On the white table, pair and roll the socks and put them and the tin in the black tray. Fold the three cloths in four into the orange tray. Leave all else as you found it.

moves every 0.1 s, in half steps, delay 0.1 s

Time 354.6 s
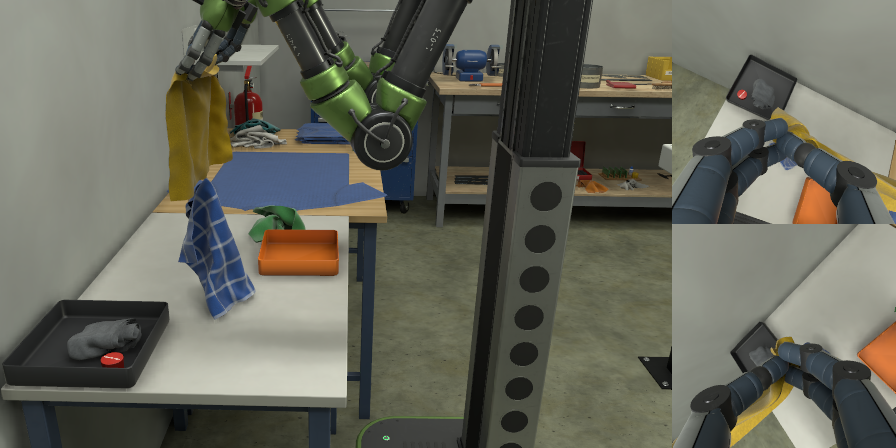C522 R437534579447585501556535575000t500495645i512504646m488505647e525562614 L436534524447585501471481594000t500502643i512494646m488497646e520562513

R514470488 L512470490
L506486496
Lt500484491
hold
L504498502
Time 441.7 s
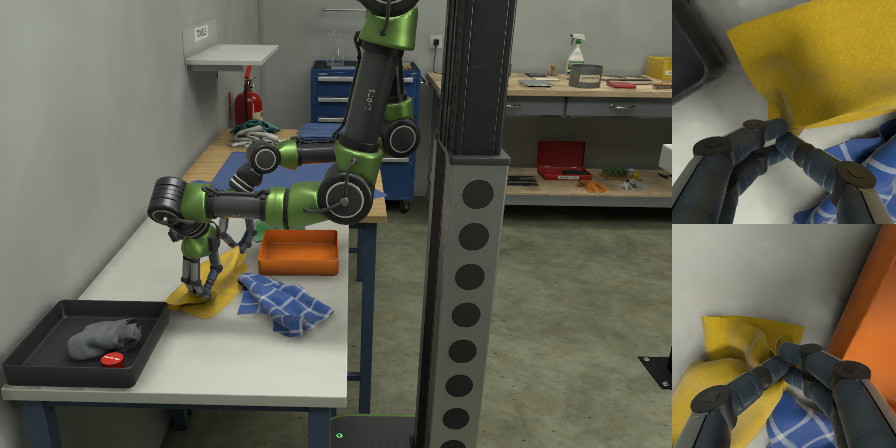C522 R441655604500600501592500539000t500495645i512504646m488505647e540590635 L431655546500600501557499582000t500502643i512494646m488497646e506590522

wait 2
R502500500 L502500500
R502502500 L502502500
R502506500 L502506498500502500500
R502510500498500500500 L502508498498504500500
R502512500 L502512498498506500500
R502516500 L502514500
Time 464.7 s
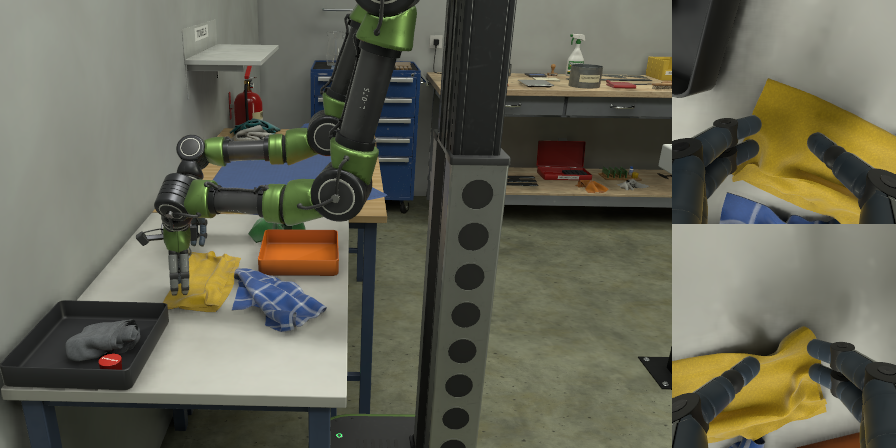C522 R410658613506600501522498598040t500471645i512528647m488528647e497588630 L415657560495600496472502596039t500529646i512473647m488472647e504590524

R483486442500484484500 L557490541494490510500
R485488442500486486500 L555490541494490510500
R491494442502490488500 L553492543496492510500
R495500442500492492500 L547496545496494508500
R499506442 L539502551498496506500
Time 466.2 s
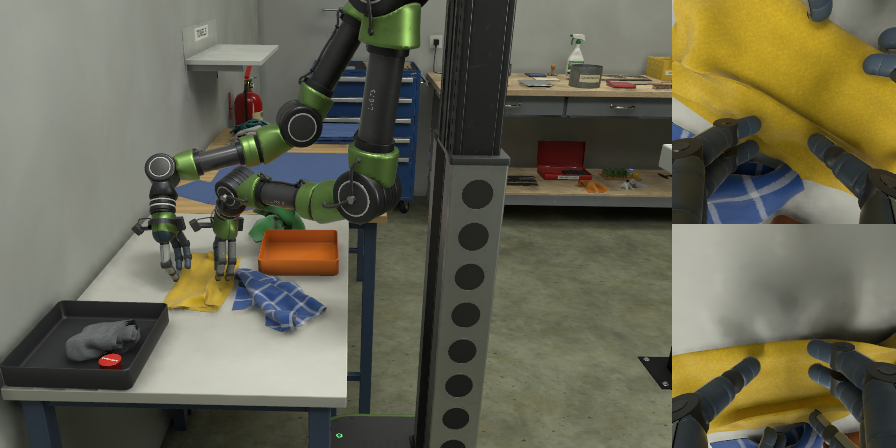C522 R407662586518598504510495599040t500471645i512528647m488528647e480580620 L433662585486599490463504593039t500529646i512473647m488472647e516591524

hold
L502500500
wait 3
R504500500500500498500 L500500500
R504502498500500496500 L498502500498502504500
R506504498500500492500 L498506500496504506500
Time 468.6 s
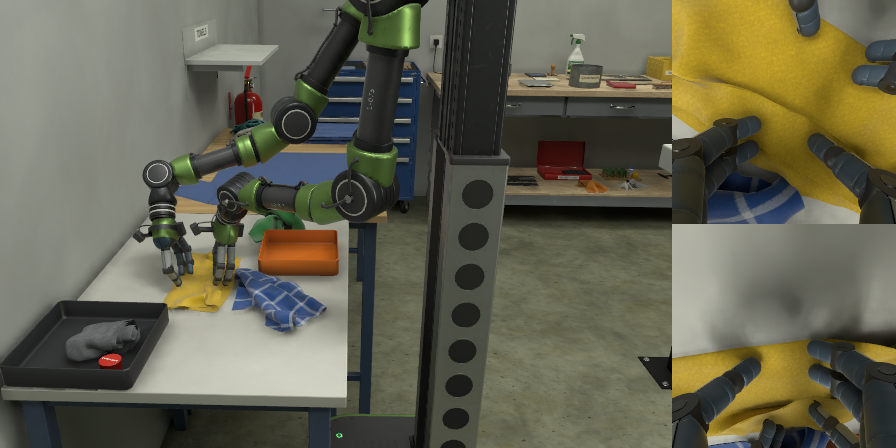C522 R409665586522597503510495599039t500472645i512528647m488528647e476578619 L431665585482598487465506593039t500529645i512473647m488472647e515591525

L502504498t500501500
R504504502t500498501
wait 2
Rt500505500i500496500m500494500 Lt500496500i500505500m500505500
L502504498
Rt500505500 Li500505500
Rt500505500i500496500m500494500 Lt500496500i500505500m500505500
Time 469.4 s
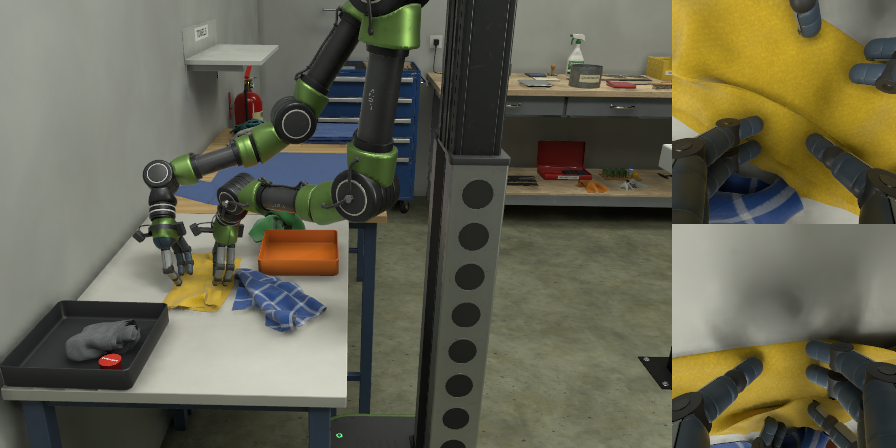C522 R409665586522597503510495599032t500475645i512525646m488523647e476578619 L431665585482598488465505593033t500526645i512476647m488475647e515591525

Rt500505500i500496500m500494500 Lt500496500i500505500m500505500
Rt500505500i500496500 Li500505500m500505500
Rt500504500i500496500m500494499 Lt500496501i500505500m500505500
Rt500504501i500496501m500494500 Li500505500m500505500
Rt500504501i500496501 Lt500496500i500505500m500505500
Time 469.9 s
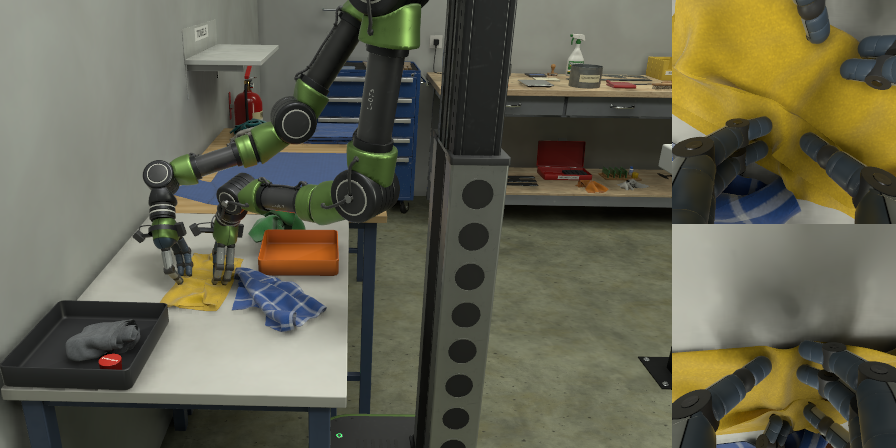C522 R409666586522597503510495599020t500481645i512520646m488517647e476578619 L431666585482598488465505593023t500522645i512482647m488480646e515591525

R502504500t500504500i500496500m500495500 L504506498t500495500i500505500m500505500
Rt500505500i500494500m500494500 Lt500495500i500505500m500505500
Rt500506500i500494500m500494500 Lt500495500i500506500m500505500
Rm500494500 Lt500495500i500506500m500505500
Rt500505500i500494500m500494500 Lt500495500i500506500m500505500
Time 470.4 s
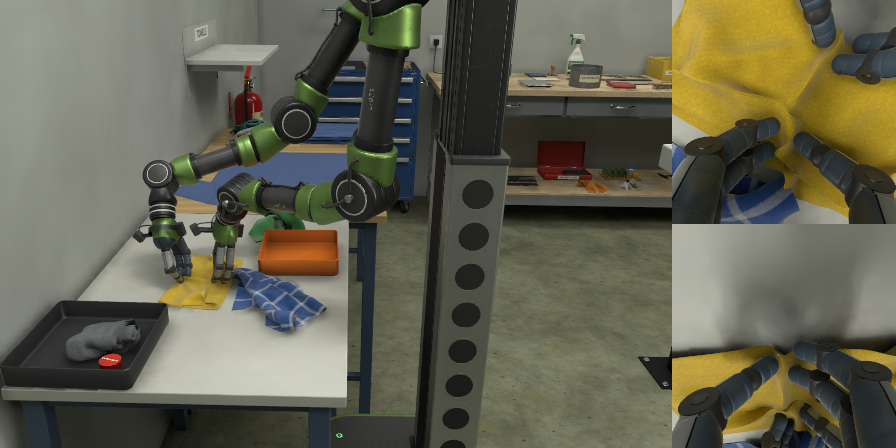C522 R409665586522597503510494599006t500488646i512515647m488509647e476578619 L431665585482598488465505593010t500516646i512490647m488487646e515591525

R502504500t500506500i500494500m500494500 Lt500494499i500506499m500505500
Rt500506500m500494500 Lt500499499i500507499m500505500
R502504500t500506499i500494499m500495499 L504504498i500507499m500505500
Rt500502499i500493499 Lt500501500m500505500
R502504500 L502506498m500505500
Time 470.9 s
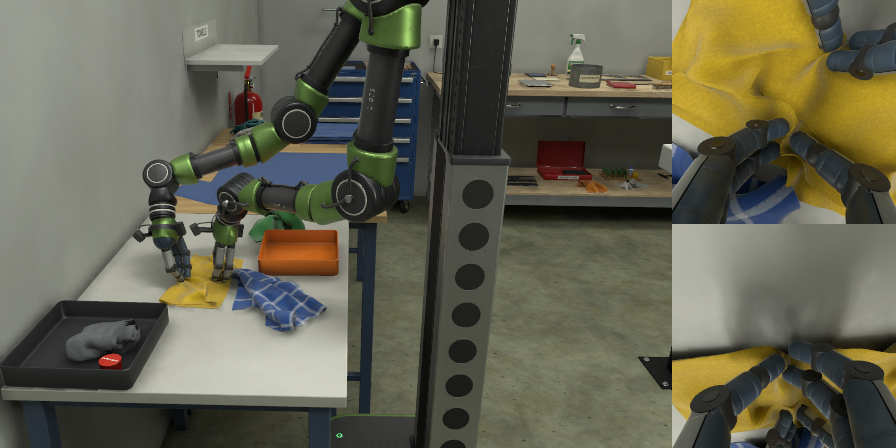C522 R409665586522597504510494599000t500493647i512512647m488505648e476578619 L431665585482598487465506593003t500514645i512497647m488492647e515591525

R502502500t500503499i500499499 Lm500505500
Rt500511495i500494497m500490495 Lm500503500
Rt500518491i500489495m500485493 L504504500t500491496i500506497m500506497
R502504500t500523486i500484492m500480489 Lt500484493i500512494m500511494
Rt500523487 Lt500478489i500516491m500516492
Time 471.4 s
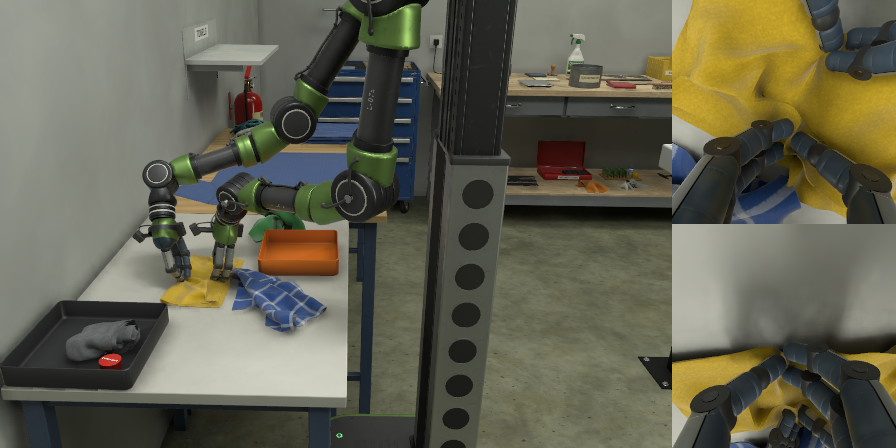C522 R409666586523597503510494599000t500494646i512508646m488504648e476578619 L431666585482598487465506593000t500513644i512500646m488496646e515591525

Ri500486494 L504504498m500514493
L504504498t500482491
R504504502
L502506498
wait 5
L504504498
hold
hold
hold
hold
L502506498
hold
hold
R502506502
L504504498
hold
R502504502
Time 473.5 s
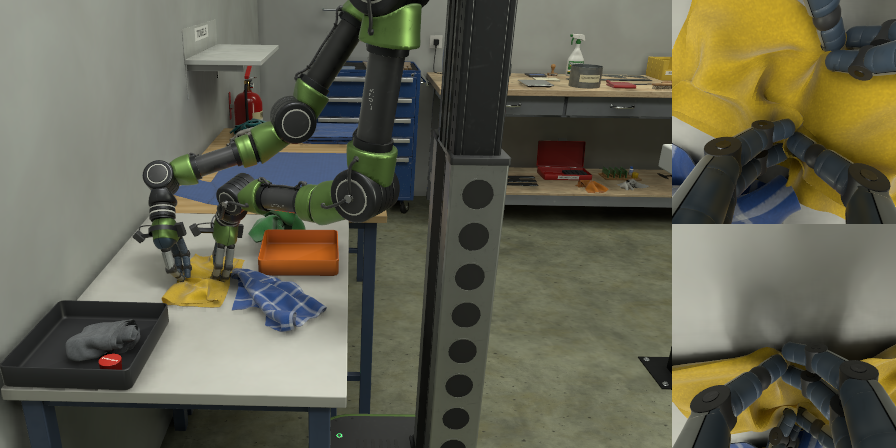C522 R409666586522597503510495599000t500494645i512507645m488504648e476578619 L431666585482598488465505593000t500511644i512500646m488498645e515591525

L502506498
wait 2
L502504498
R502500500 L502502498
R502494500 L502496498
R504488500 L502490498
R502480500 L504482500
R504474500t500516492i500491496m500485493 L504476500
R504470500t500510495i500496498m500489495 L504470500
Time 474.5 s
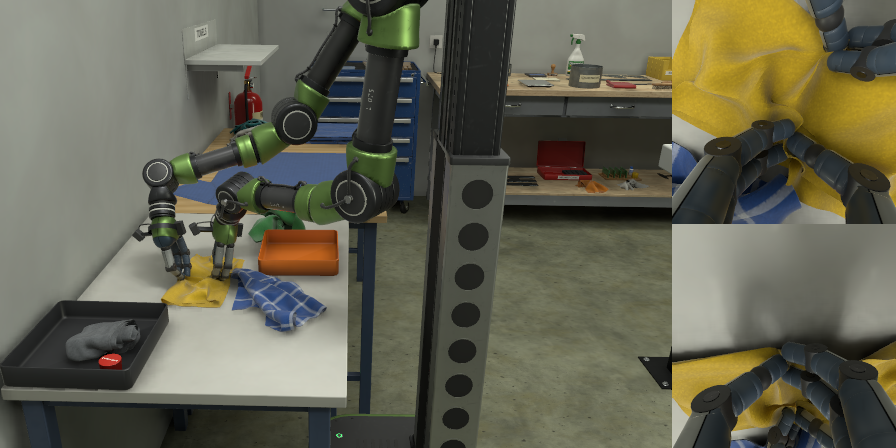C522 R409664586523597503510494599000t500495645i512507645m488504648e478579620 L431664585483598487465506593000t500511644i512500646m488498645e516591525

R504472500 L502470500
R502474500 L500474500
R500478500 L500478500
R500484500 L500484500
R502490500 L502490500
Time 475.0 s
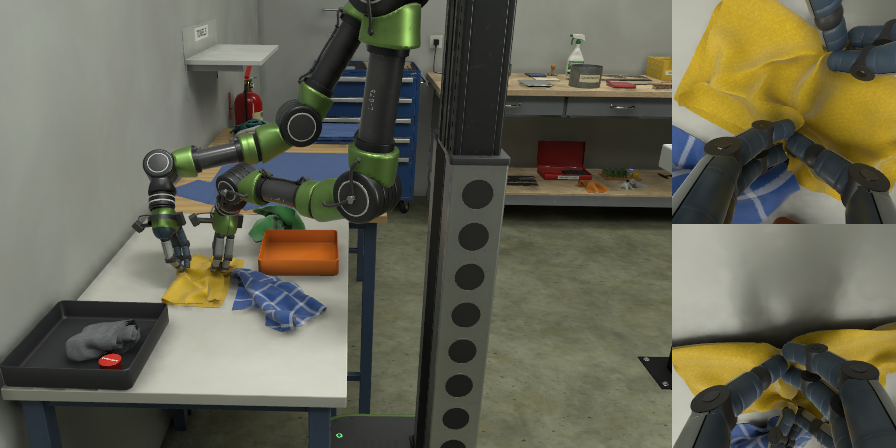C522 R409659586522597503510494599000t500494645i512507645m488504648e479580620 L431659585483598487465506593000t500511644i512500646m488498645e516591525

hold
hold
hold
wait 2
R500496500 L500496500
R500494502 L500494502502502502500
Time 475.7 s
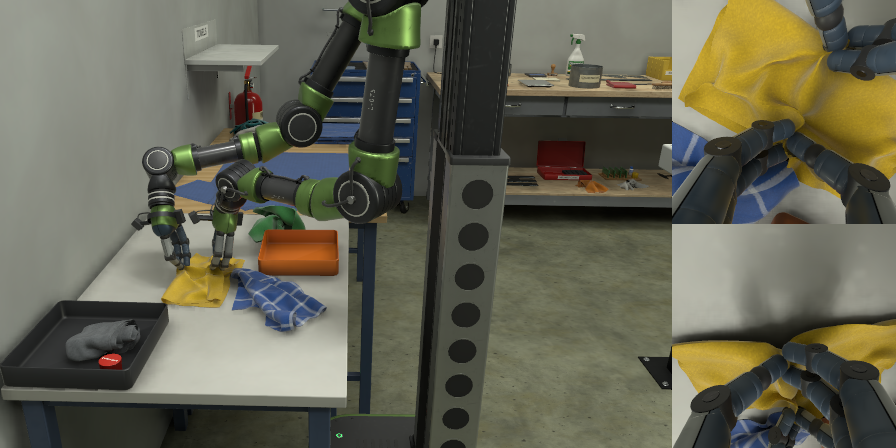C522 R409658586523597503510494599000t500494645i512507645m488504648e480580620 L431658585483598487465506593000t500511644i512500646m488498645e516591524

R496486504 L498486502504502502500
R494480506498500502500 L498480504506504504500
R490472508498500504500 L496472506506504506500
R488466510496500506500 L494468508508506506500
R486462510496500506500 L492462508510506506500
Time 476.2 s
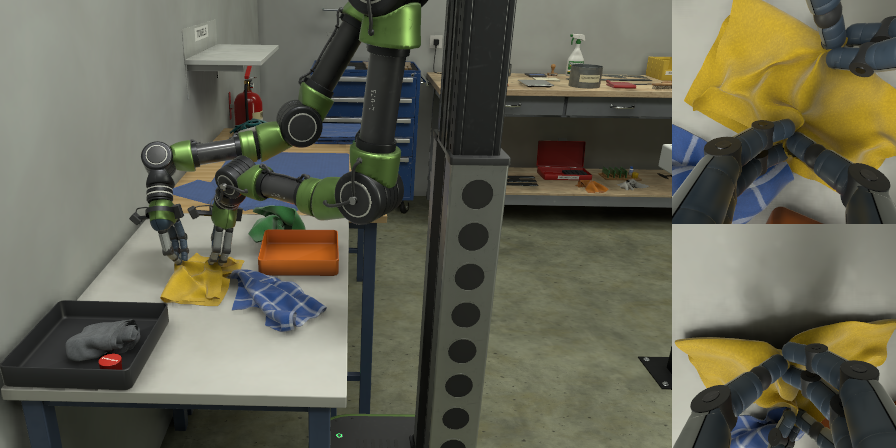C522 R407654587521598503510495599000t500494645i512507645m488504648e480580621 L430654586480598491467502594000t500511644i512500646m488498645e517591524

R484460510496500506500 L492462508510506506500
R484462510498500506500 L490460510510506508500
R484462510498500506500 L490462510508506508500
R484464512498500506500 L488462512506504506500
R482464514498500506500 L488464514504504506500
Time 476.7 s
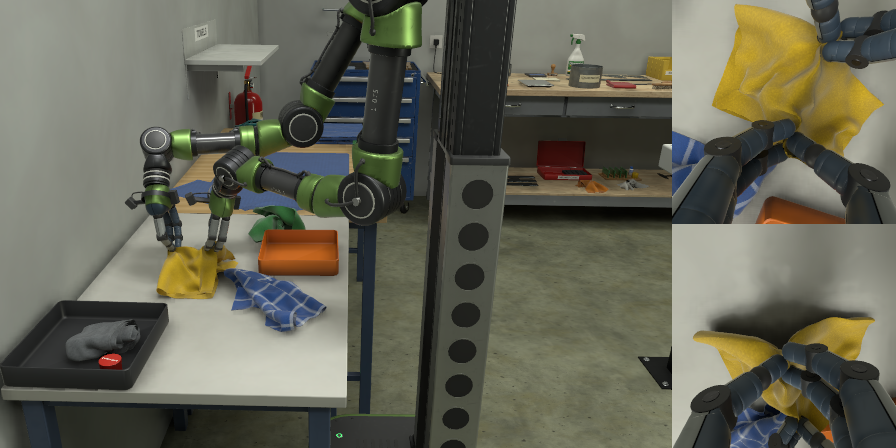C522 R403645589516599500510498599000t500494645i512507645m488504648e480581622 L428646588475597499471493596000t500511644i512500646m488498645e518592523

R480466516500500508500 L486464516
R480466516500500508500 L486466516500504504500
R480466516500500508500 L484466516500502504500
R480466516500500508500 L484468518500502504500
R478466516500500508500 L484468518500502504500
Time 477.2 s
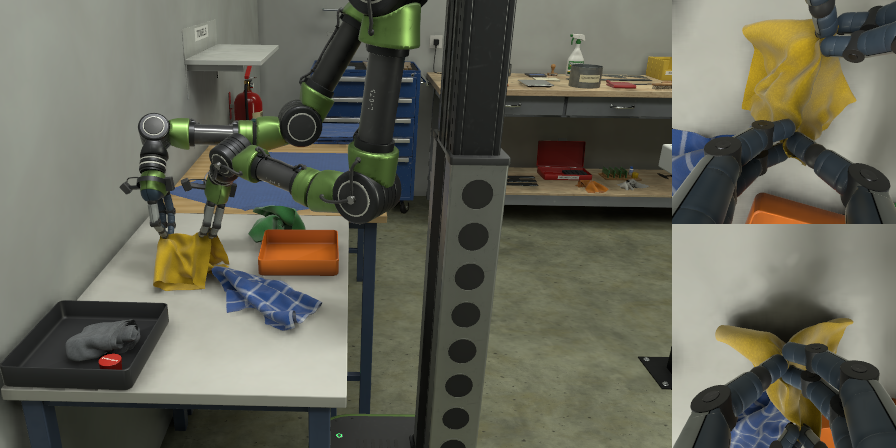C522 R399639593511599500510499599000t500495645i512507645m488504648e480580623 L424639591472596500473492596000t500511644i512500646m488498645e516591524

R480468516500500508500 L484468516500502504500
R482470516500500506500 L486472514500502504500
R486476514500500506500 L486474512
R490482510 L492482510500502502500
R494488504 L496488506
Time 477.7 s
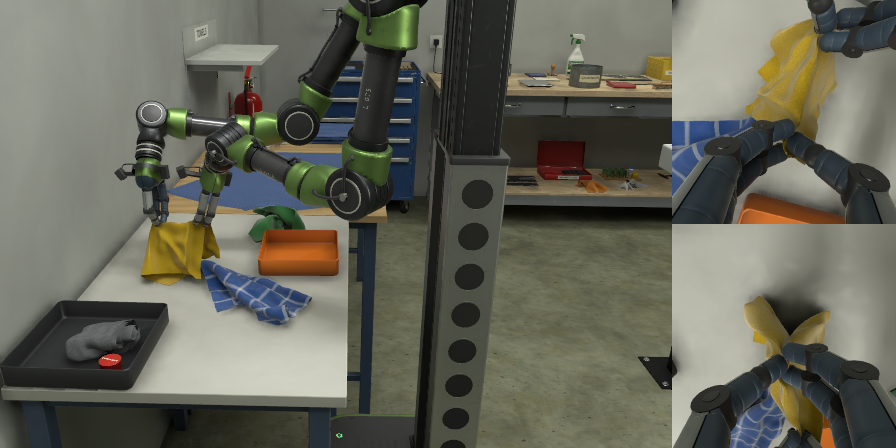C522 R394633596506600500510500599000t500495645i512507645m488504648e479580624 L421633595469595501475491596000t500511644i512500646m488498645e513591527

R498494502 L500494502
hold
hold
hold
hold
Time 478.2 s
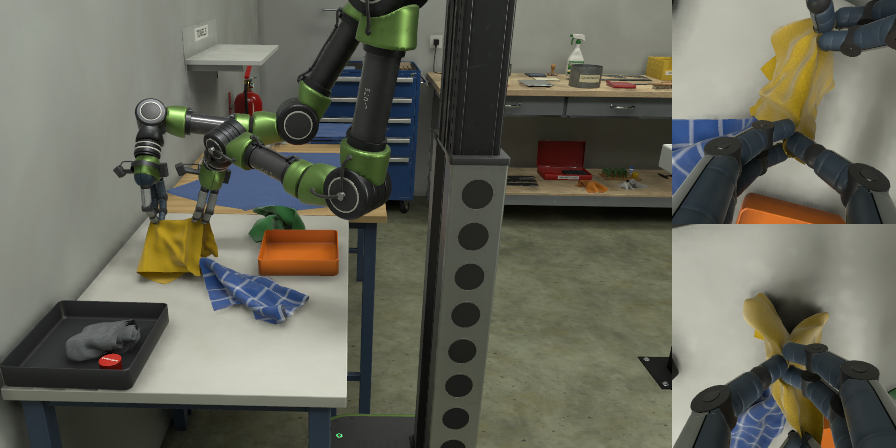C522 R394632596506600500510500599000t500495645i512507645m488504648e478580625 L420632595469595501476491597000t500511644i512500646m488498645e512591528

hold
hold
hold
hold
hold
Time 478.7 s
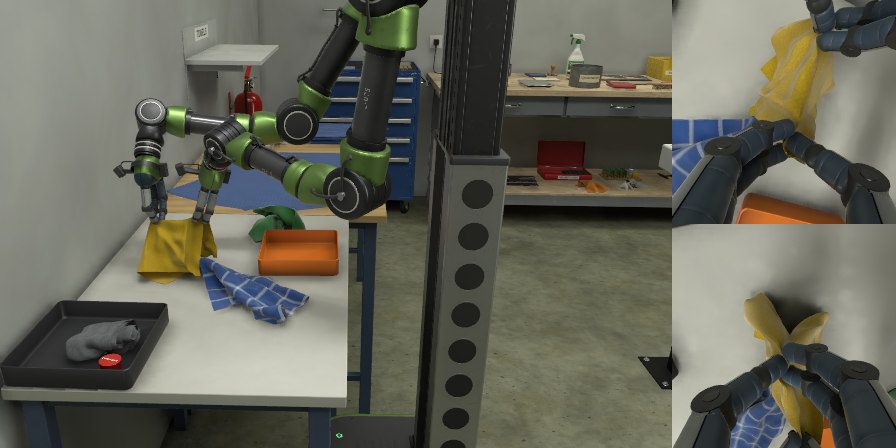C522 R394632596506600500510500599000t500495645i512507645m488504648e478580625 L420632595469595501476491597000t500511644i512500646m488498645e512591528

hold
hold
hold
hold
R502498504 L502500504
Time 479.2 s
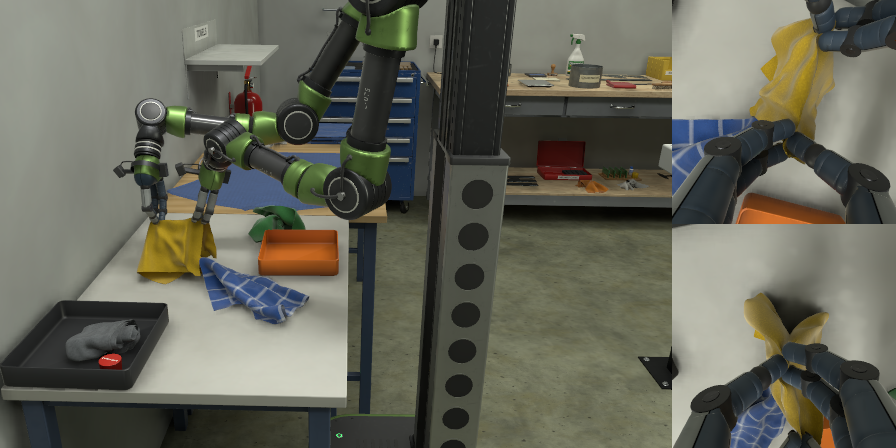C522 R394632596506600500510500599000t500495645i512507645m488504648e478580625 L420632595469595501476491597000t500511644i512500646m488498645e512591528

R502498512 L502500512
R502498520 L502500520
R502500528 L502500528
R503500534 L503500534
R503500538500500502500 L503500538
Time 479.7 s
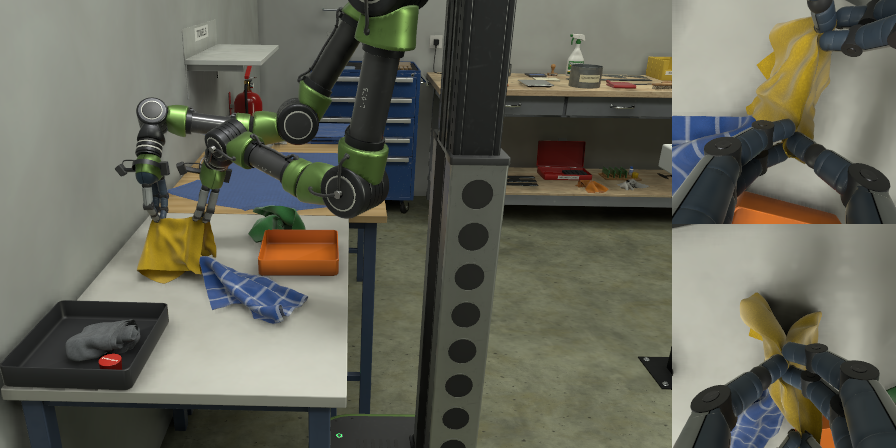C522 R394632600506600500510500599000t500495645i512507645m488504648e478580626 L420632599469595501476491597000t500511644i512500646m488498645e511591529

R503500538 L503502538
R503504534 L503504536500500502500
R502510528 L502510530
R502516520502500500500 L502518520
R502522508 L502522508
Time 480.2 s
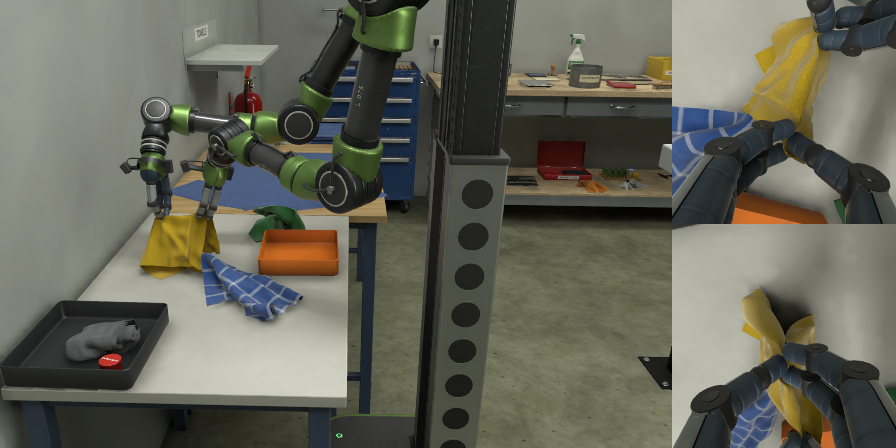C522 R394634608505600500510500599000t500495645i512507645m488504648e479580629 L420634607469595500476491597000t500511644i512500646m488498645e508590533

R502520496 L502520494
R502518482 L502518482500500500500
R500512470500500502500 L502512472
R501510464 L501510464
R501506462 L501508462
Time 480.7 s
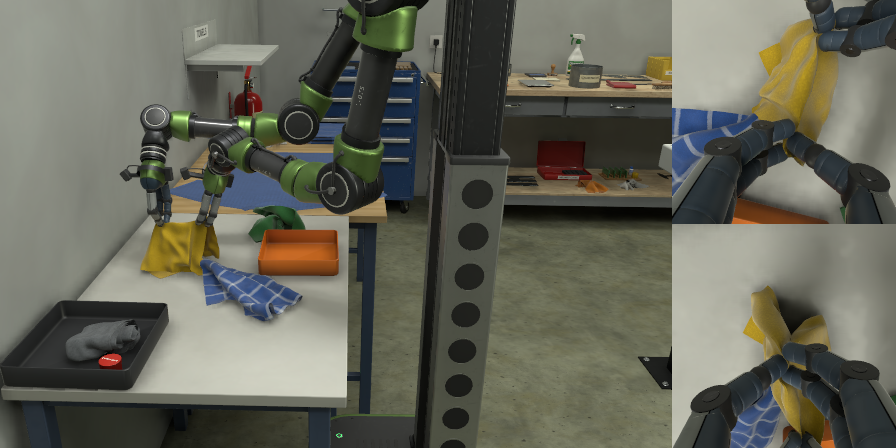C522 R394638605505600500510499599000t500495645i512507645m488504648e479580628 L420638604469595500475492597000t500511644i512500646m488498645e508590532

R501506462500500502500 L501508460
R501506460 L499506460
R499506460500500502500 L501506460
R499506460 L499506462
R501508462500500502500 L499506462
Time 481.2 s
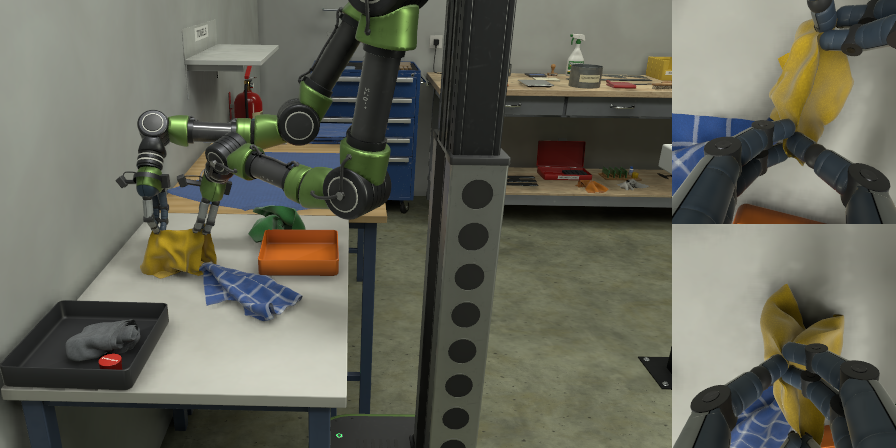C522 R393640597504600500510499599000t500495645i512507645m488504648e479580625 L420640596469595501475491597000t500511644i512500646m488498645e512591528

R501510464 L499510462
R501514464 L501514462
R499516466500500502500 L501516466
R499518466 L501520466
R499518466 L499520468
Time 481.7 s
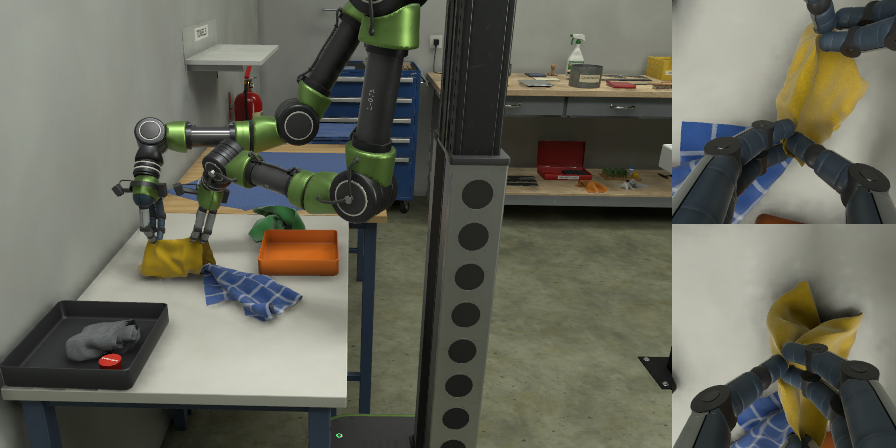C522 R393643589503600501510499599000t500495645i512507645m488504648e478579622 L420642588469595501475491597000t500511644i512500646m488498645e515591525

R501520468498500502500 L499522466
R501520468 L499520468
R501520468 L499520468
R500518470500500502500 L502518472
R500516476 L502516474
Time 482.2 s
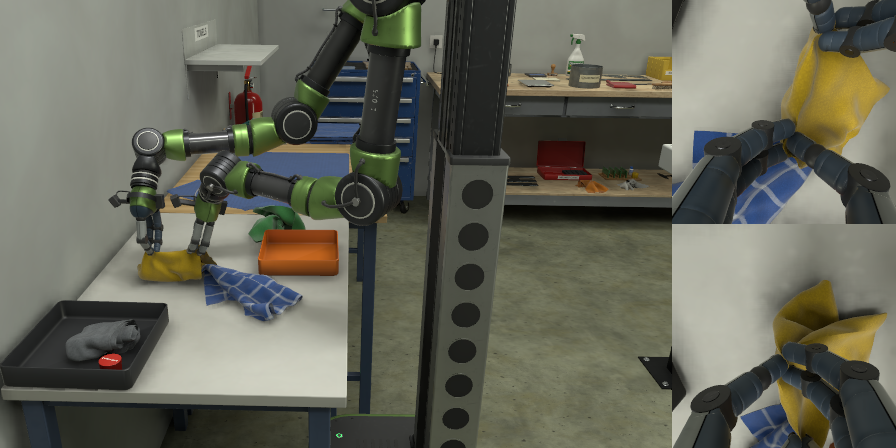C522 R393647582503600500510500599000t500495645i512507645m488504648e477578619 L419647581469595501475491597000t500511644i512500646m488498645e517592523

R502510482 L502510482
R502504490 L500506490
R502500496500500502500
hold
L502498500
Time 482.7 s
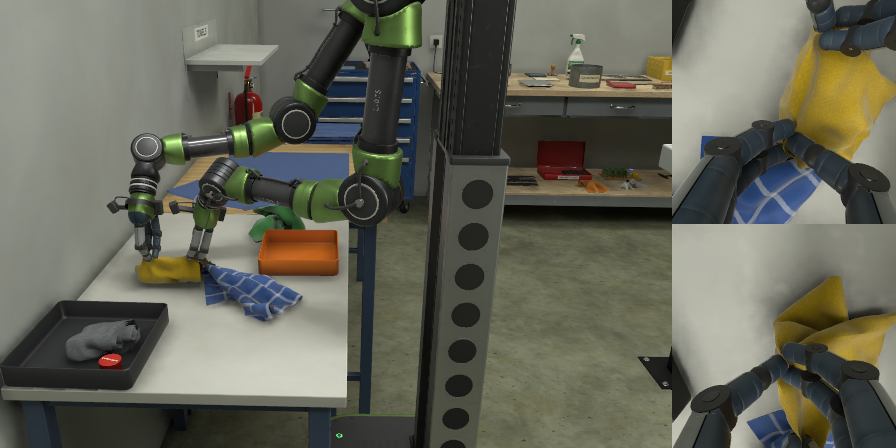C522 R392649579502600500510500599000t500495645i512507645m488504648e476578618 L419649578469595500475491597000t500511644i512500646m488498645e518592522

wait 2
R502500498 L502500498
hold
R500502492 L500504492
R498504488500500502500 L500506488
R498508482 L498508482500500502500
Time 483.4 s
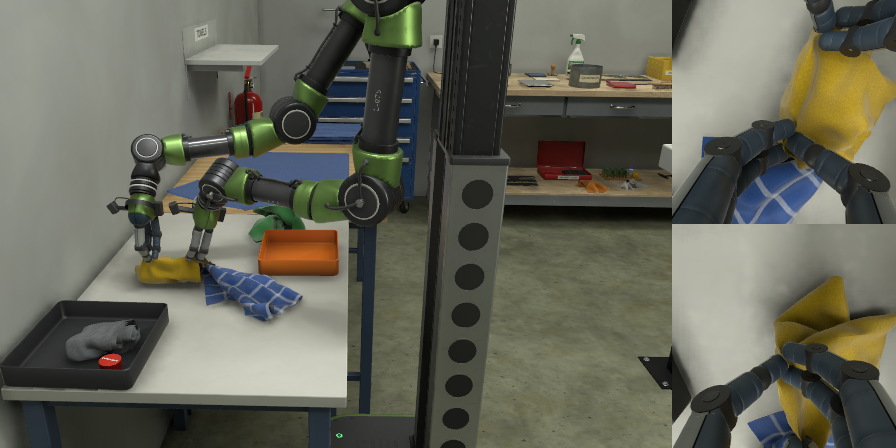C522 R392650578501600500510500599000t500495645i512507645m488504648e476577617 L419650577469595500476492597000t500511644i512500646m488498645e518592522

R498510480500500504500 L498510480
R498512478 L498512478
R498512478500500504500 L498512476500500502500
R498512478 L498512476
R498510476500502504500 L498512478500498504500
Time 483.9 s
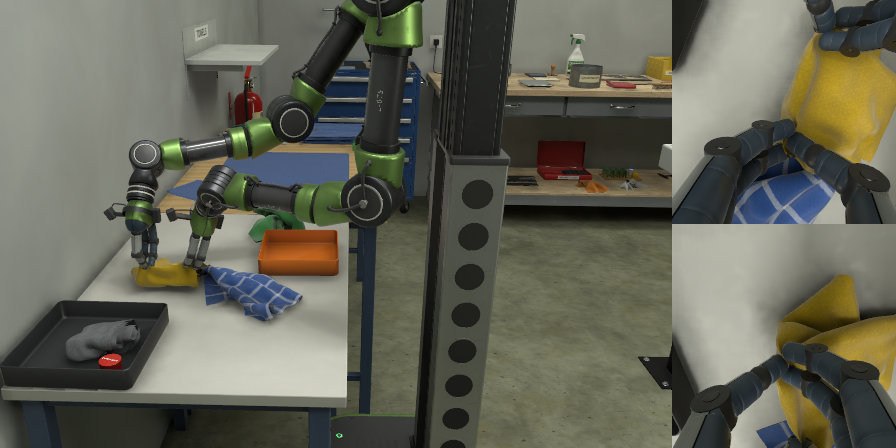C522 R391653574499600500510500599000t500495645i512507645m488504648e474576615 L418652572468595501476491597000t500511644i512500646m488498645e520592521

R498510476 L498512478
R498512476498500504500 L498512476
R498514478498500504500 L496512478500500502500
R498514480500500504500 L496514480
R498516480500500504500 L498516480500500504500
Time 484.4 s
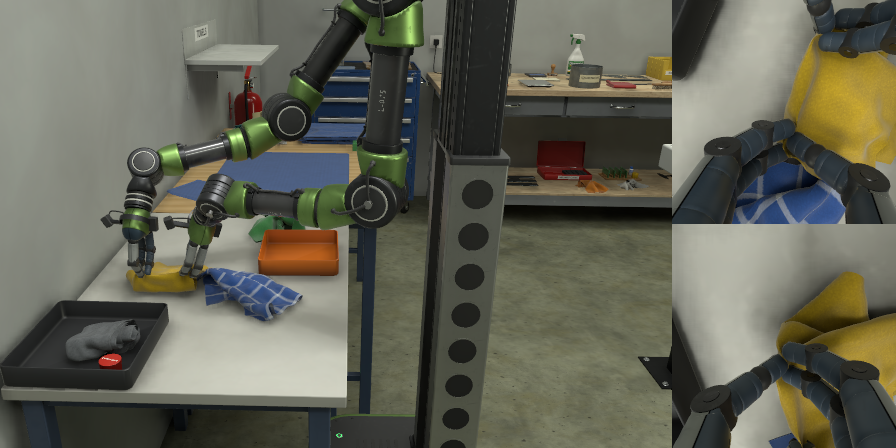C522 R390655569497600500511500599000t500495645i512507645m488504648e473575613 L417655568466594500475491596000t500511644i512500646m488498645e521592521

R498516482 L498518482
R498518482500500504500 L498518482500500504500
R498518484 L498520482
R498518484500500504500 L498520482
R496518484 L498518484500500504500
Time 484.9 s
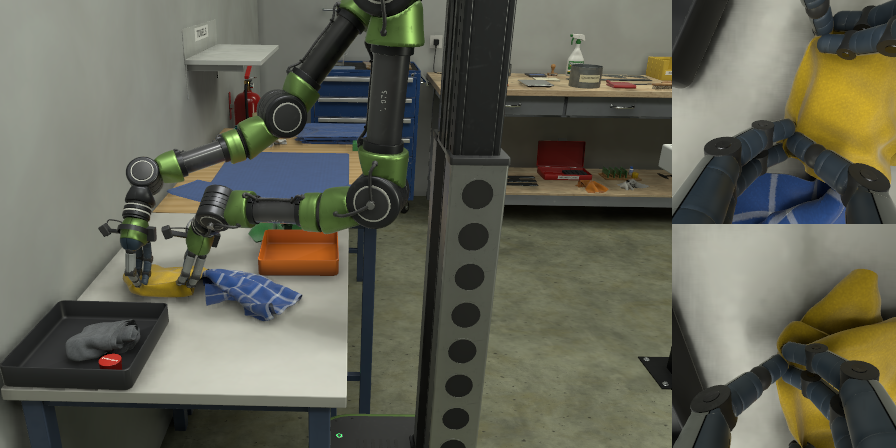C522 R389660565495600500511500599000t500495645i512507645m488504648e469571610 L416660564464593501475490596000t500511644i512501646m488498645e521592520

R500516484 L498516486
R498512486500500502500 L500514486
R502508490 L500510490
R502504496500500502500
hold
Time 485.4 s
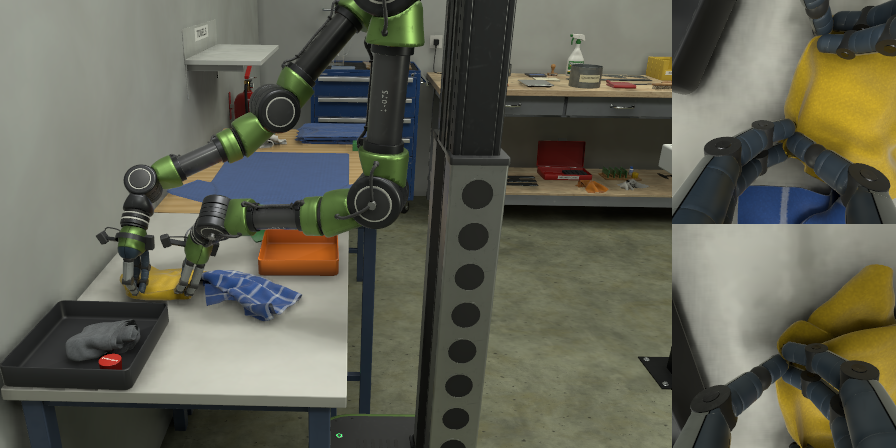C522 R388663562494600500511500599000t500495645i512507645m488504648e466568608 L415663561463593501476489596000t500511644i512501646m488498645e521592520

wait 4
R502498500 L502500500
hold
R502500500
R502500500 L502502498
R502502498
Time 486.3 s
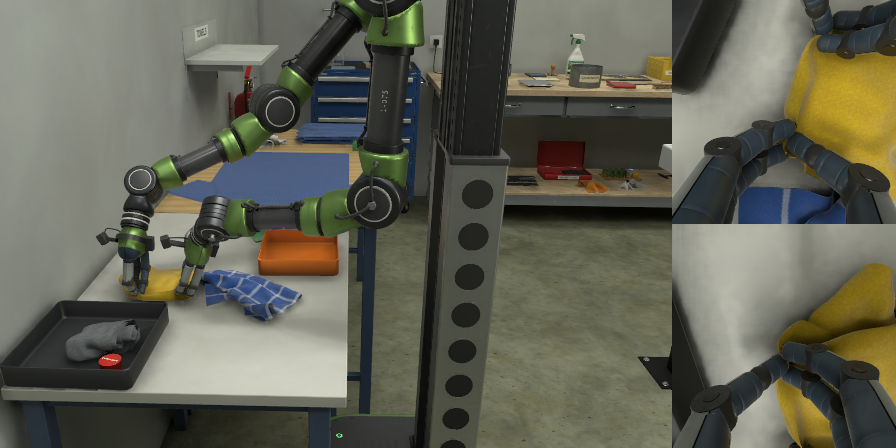C522 R388663562493600500511500599000t500495645i512507645m488504648e466568607 L415663561463593501476489596000t500511644i512501646m488498645e521592520

L502502498
hold
R502500500
L502500500
hold
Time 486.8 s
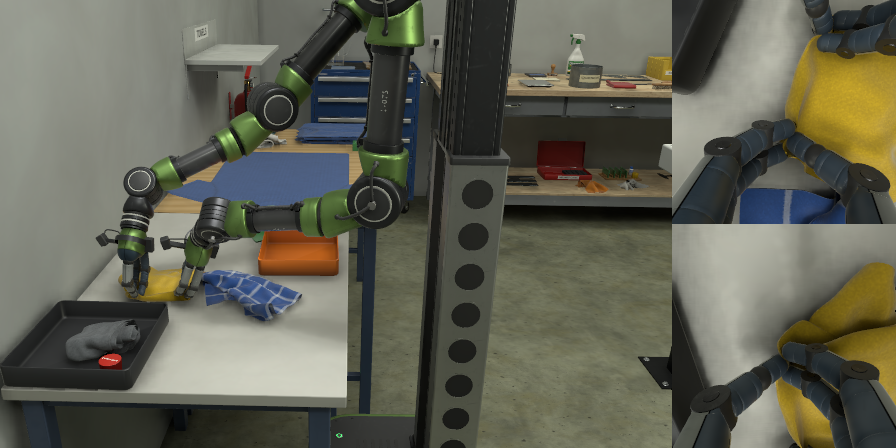C522 R388664562493600500511500599000t500495645i512507645m488504648e465567607 L415663561463593501475489596000t500511644i512501646m488498645e521592520

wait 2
Rm500489495 Lm500512494
Rt500503498i500500499m500496497 Lt500490495i500506496m500504497
Rt500491500i500509501m500509499 Lt500503500i500489500m500490501
Rt500482500i500515501m500513499 Lt500512501i500483500m500480501
Rt500481501i500514501m500519499 Lt500515502i500478501m500480501
Rm500514500 Li500482501m500485501
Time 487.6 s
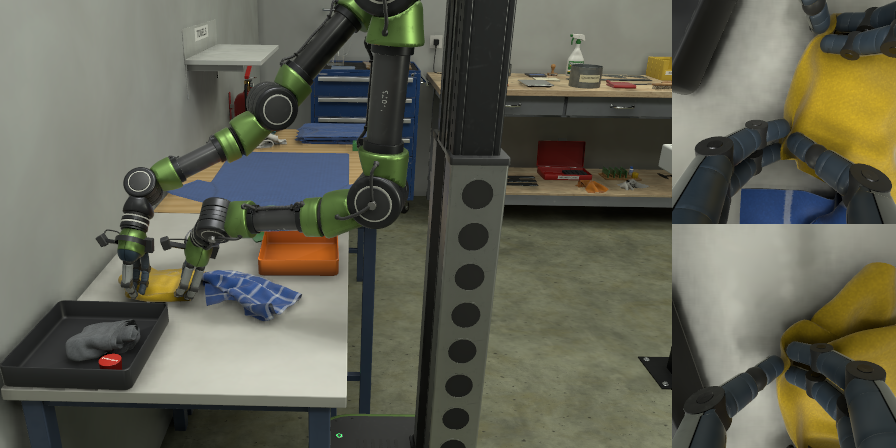C522 R388664562493600500511500599007t500488645i512514646m488510647e465567607 L415664560463593501475489596004t500513644i512493645m488491646e521592520

Rt500495500m500508500 Lt500505501i500490501m500494501
hold
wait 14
R504496500
R504494500 L502496500
R504488500 L502492500
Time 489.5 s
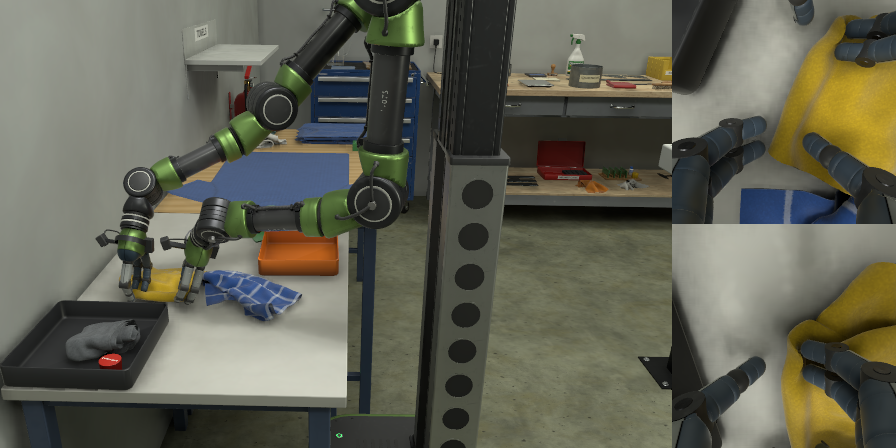C522 R388664562493600500511500599030t500476645i512523646m488523647e465567607 L415663560463593501475489596031t500525645i512477647m488477647e521592520

R502480500 L502486498
R502474500 L502482498
R500470500 L504480498
R500468504 L504478498
R500466512 L504478498
